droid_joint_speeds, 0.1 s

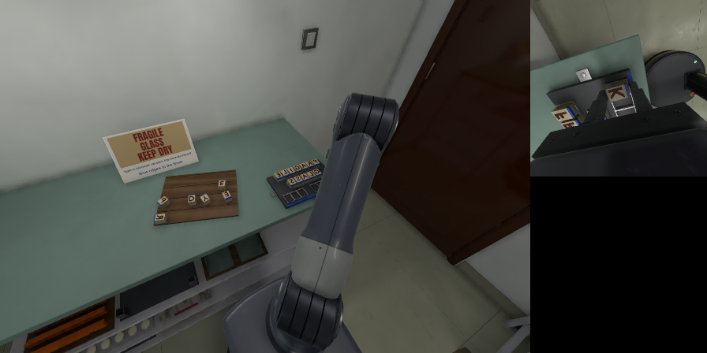R joints 49 50 70 0 59 -138, 411 -405 890, 0 -1 -100, -100 0 0, 44. Torso joints 496. Base. Head -26 47. Camera 13 116 1521, 61 -30 -73, -45 -90 0

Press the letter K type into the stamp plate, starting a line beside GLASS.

[0.00, 0.01, 0.00, 0.00, -0.01, 0.00, 0.58, 0.004, 0.000, 0.000, 0.00, 0.00, 0.00]
